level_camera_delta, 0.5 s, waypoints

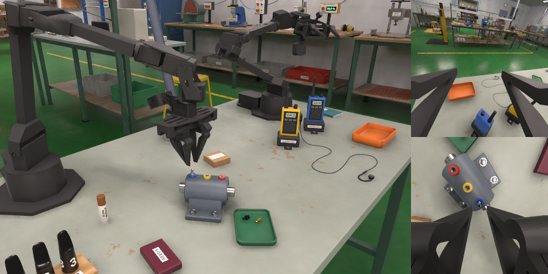R -35 332 660, 1 100 0, -66 1 -75, 22. L 428 129 1176, 43 25 -87, -88 -8 -47, 66. Camera 1250, 0 39 92, 100 0 0

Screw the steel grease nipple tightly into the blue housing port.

R501523500500500501493 L500500500500500500500
